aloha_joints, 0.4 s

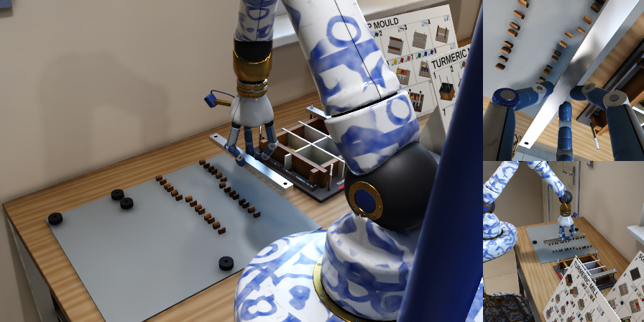R joints 6 34 -24 110 21 40 55, 454 -185 111, 0 1 -100, -15 -99 -1, 22, tips 0 -23 146, 13 11 144, -13 11 144. Torso joints 507. Base. Camera -131 470 662, 57 -62 -54, -73 -68 1
[0.104, 0.593, -0.425, 1.925, 0.375, 0.705, 0.965, 0.15, 0.000, -0.023, 0.146, 0.013, 0.011, 0.144, -0.013, 0.011, 0.144, 0.507, 0.000, 0.000, 0.000]

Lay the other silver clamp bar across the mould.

[0.331, 0.695, -0.419, 1.727, 0.379, 0.798, 0.775, 0.05, 0.000, -0.014, 0.143, 0.011, 0.006, 0.142, -0.011, 0.006, 0.142, 0.507, 0.000, 0.000, 0.000]
